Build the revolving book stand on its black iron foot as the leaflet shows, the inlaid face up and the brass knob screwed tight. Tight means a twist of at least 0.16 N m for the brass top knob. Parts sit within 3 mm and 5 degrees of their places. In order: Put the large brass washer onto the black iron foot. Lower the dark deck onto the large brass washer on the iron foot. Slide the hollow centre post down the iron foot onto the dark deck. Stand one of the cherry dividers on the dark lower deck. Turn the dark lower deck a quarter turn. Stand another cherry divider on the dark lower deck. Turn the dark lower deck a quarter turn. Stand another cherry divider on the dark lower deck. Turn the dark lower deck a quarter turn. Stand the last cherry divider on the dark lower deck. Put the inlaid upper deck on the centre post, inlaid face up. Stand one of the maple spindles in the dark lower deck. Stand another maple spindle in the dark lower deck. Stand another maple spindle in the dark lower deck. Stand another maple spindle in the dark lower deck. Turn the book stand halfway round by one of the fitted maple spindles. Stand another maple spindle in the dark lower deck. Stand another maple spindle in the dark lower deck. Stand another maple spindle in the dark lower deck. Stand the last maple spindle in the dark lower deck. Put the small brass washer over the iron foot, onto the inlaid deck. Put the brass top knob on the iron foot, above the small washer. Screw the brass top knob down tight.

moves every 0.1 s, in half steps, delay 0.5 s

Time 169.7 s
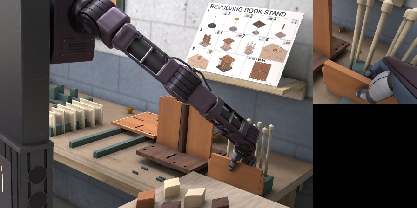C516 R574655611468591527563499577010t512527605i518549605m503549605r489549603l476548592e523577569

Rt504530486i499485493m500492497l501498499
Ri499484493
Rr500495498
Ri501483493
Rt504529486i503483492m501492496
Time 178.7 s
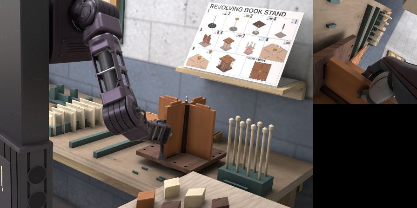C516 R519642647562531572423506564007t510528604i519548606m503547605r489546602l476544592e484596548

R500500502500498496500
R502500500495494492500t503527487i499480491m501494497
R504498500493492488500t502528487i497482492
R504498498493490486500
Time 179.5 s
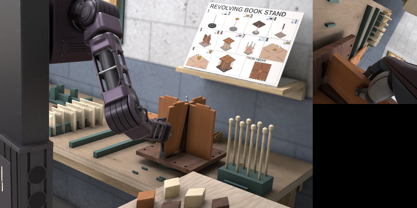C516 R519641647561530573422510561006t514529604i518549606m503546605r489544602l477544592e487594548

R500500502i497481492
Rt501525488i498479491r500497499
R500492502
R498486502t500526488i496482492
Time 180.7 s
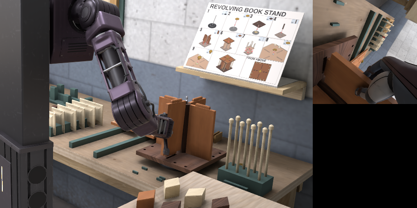C516 R519639646560529575420515558006t515529604i520549606m504547605r489545602l477544592e490592546

hold
hold
R500500502
hold
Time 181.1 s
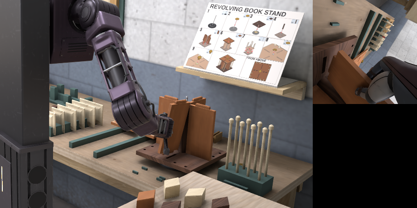C516 R520639646560529575420515558005t514530604i513549605m503547605r489543601l477544592e490592546

Rt498526488i500479490r500499500
R498500502500498496500
R498502502499496492500
R498504502499494488500t497526488i498480491
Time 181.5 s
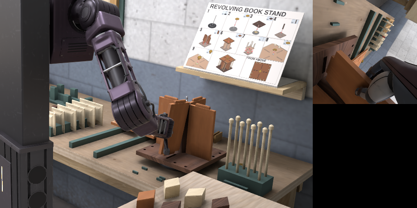C516 R520639646560529575420515558006t514529604i516549605m504547605r490543601l477544592e490592546

R498506502499494488500
R498504502499494490500i498482491r500497499
R498502502t497527487i497484492
Ri498483491
Ri500481491r501496498
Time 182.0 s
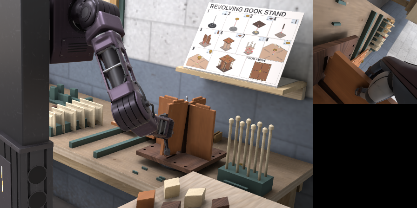C516 R520640646559527576420518557006t514529604i519548606m504547605r489545602l477544592e489592547

Ri497484493r501495498l500499499
R498500502502500500500
R498500502506502502500
R498500502508504503500t499528487i499482491
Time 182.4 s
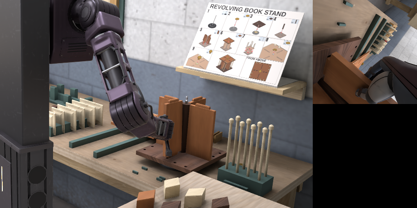C516 R519640647558524578419522554006t513529604i518548605m504547605r489545603l477544592e488593547

R498498502510506505500
R498498502510508503500
R498500502510508503500i497486493
R496500500510506503500i496488494
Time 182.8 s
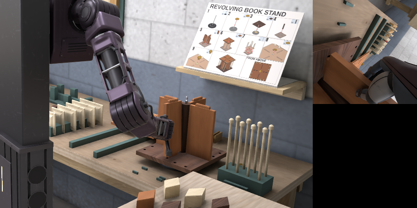C516 R519640647558523578419522554006t512528604i517547605m504547605r489545603l477544591e487594548

hold
hold
Rt500528487i499484492r501495498l501499500
hold
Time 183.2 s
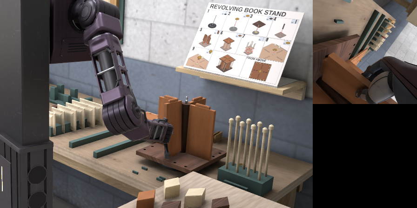C516 R519640647561520577421516559006t512527605i521546605m504546604r489545603l477544591e481597549

Ri501481491l500499500
R498502504502502500500i503480490
R500508506504504498500
R500510506506504498500i501481491
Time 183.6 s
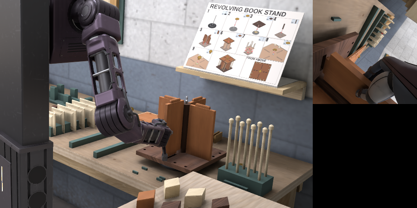C516 R519640647562517576422512561006t512528604i517547605m504547605r488545603l477544591e478598549

Ri500482492
R498504502502502500500
R498508500
R500514502
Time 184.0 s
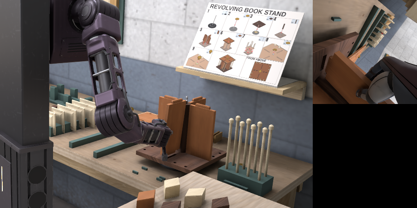C516 R519640647563517576422512562006t512528604i516547605m504547605r489544602l477543591e477599550

R500518502
R500520502
hold
R502512502t505529488r501495498
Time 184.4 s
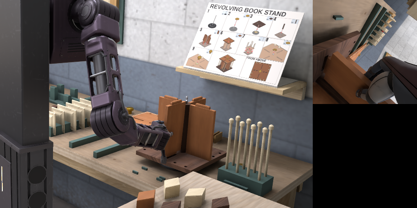C516 R519642647564515575423511563006t512528604i517547605m504547605r489544603l477543591e475601552

Rt507529488
hold
Rt508529487i500483492m500495498l499500500
R502508502t508530487l501500500
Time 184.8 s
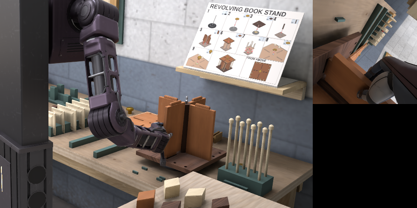C516 R519643647564514575423511563007t508527604i516547605m504546604r489544603l477543592e474602554

R502506502
R502504500t508530487i498485493l501500500
R502502500
R502502500t508530486i496487494m500496498
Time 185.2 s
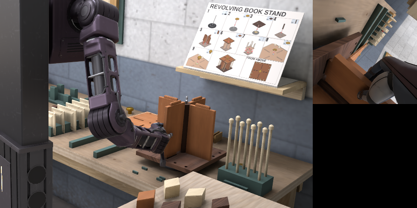C516 R519644647564514575423511563007t508527604i516547605m504546604r488544603l477543591e474602554

R502502500
R502502500
R500500502t508530487i497484493
Rt508529487i498483492
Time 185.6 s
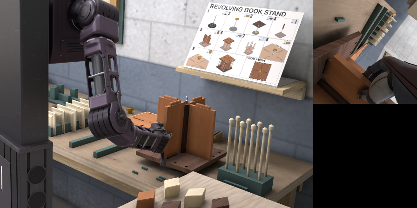C516 R519643647564514575423511563007t509527605i522546605m503546604r489544602l477543592e474602553

hold
hold
R500500502i502482492
R500498502
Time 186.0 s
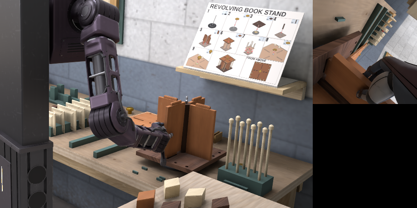C516 R520643647564514575423511563007t510528604i519548605m503546605r488544603l477543592e475601553

R500496502
R502498500i499483492
hold
R502500500
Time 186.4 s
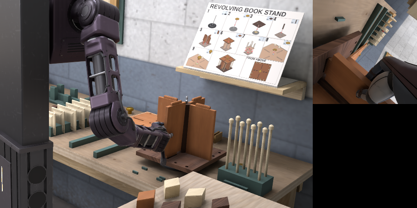C516 R520643647564514575424511563006t511528604i514547605m503546604r489544603l477543592e475601552

R502504500t503530486i496485492
R502506500
R502508500
R500510502
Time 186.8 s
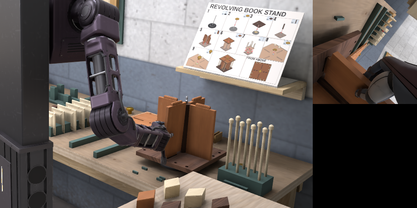C516 R520642647564514575423511563006t514527605i520547605m503546604r489543602l477543592e475601552

hold
R500508502
hold
hold
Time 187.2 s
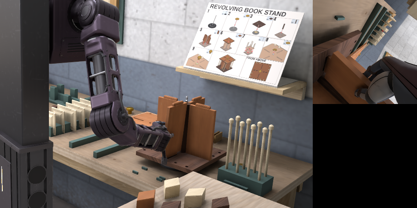C516 R520642647564514575423511563006t514527605i519547605m503546604r489543602l477543592e475601552

R500504502
R500500502
R500498502
R500496502t503529486i497483492r501496498
R500494502
R500494502
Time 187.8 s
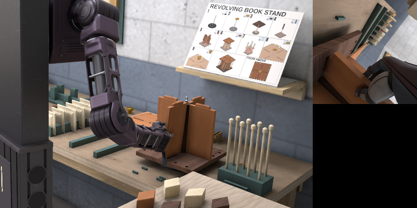C516 R520642647564514575423511563006t513527605i519547605m503546604r489543602l477543592e475601552

Rt500529487r501495498
hold
R498498502
hold
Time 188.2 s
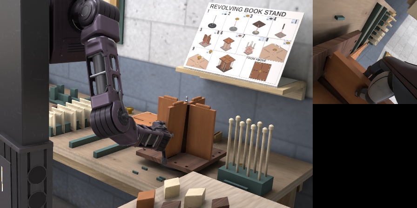C516 R520642647564515575424511563006t515528605i521547605m503546604r489543602l477543592e475601552

hold
R500500504
R502500506
R502502506
R500506504
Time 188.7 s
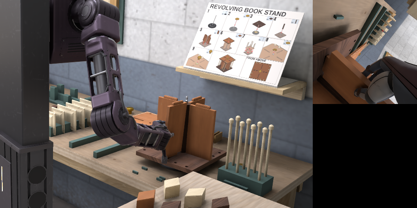C516 R520641647564515575424511563006t515527605i522547605m503546604r489543602l477543592e476600551

R498508502t499529486i494482491r502495497
R498510502
R500512502
R500514502
R500510502
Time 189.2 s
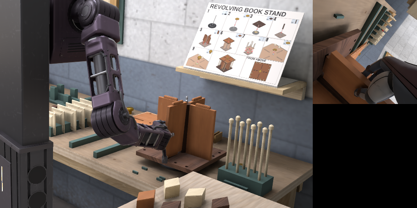C516 R521641647564514575424511563006t515527605i522547605m503546604r489543602l477543592e476601552

hold
hold
hold
Rt499522492i498486494m501497499r501495497
